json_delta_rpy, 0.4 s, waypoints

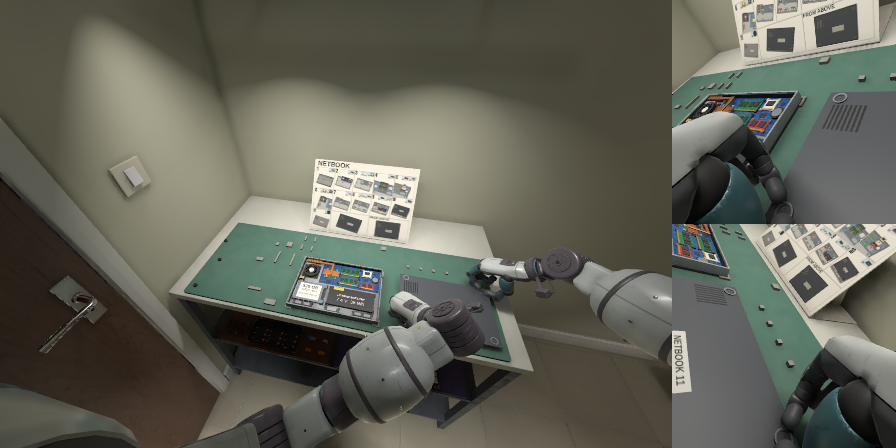R 692 -347 25, -4 6 -100, 66 75 1, 4, tips 24 38 133, 27 72 136, 9 54 84. L 522 -99 26, 7 -4 -100, -66 -75 -1, 3, tips 25 -40 133, 28 -74 136, 8 -54 84. Base. Head 13 41. Camera 132 19 721, 74 17 -65, 22 -98 0

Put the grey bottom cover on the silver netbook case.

{"right": {"position": {"x": 1.1, "y": 29.5, "z": 31.3}, "rotation": {"roll": 0.0, "pitch": -0.1, "yaw": 0.0}, "grip": 0.00, "thumb": {"thumb_x": 1.1, "thumb_y": 7.0, "thumb_z": -3.0}, "index": {"index_x": 2.1, "index_y": -8.0, "index_z": -4.0}, "middle": {"middle_x": 0.0, "middle_y": 1.0, "middle_z": -5.0}}, "left": {"position": {"x": -0.2, "y": 30.4, "z": 30.5}, "rotation": {"roll": 0.0, "pitch": 0.0, "yaw": -0.1}, "grip": 0.00, "thumb": {"thumb_x": 0.6, "thumb_y": -9.6, "thumb_z": -4.6}, "index": {"index_x": 1.4, "index_y": 9.7, "index_z": -4.8}, "middle": {"middle_x": 0.0, "middle_y": -1.0, "middle_z": -4.4}}, "base": {"forward": 0.0, "left": -0.1, "turn_left": 0.0}, "head": {"pan": -0.1, "tilt": 0.0}}
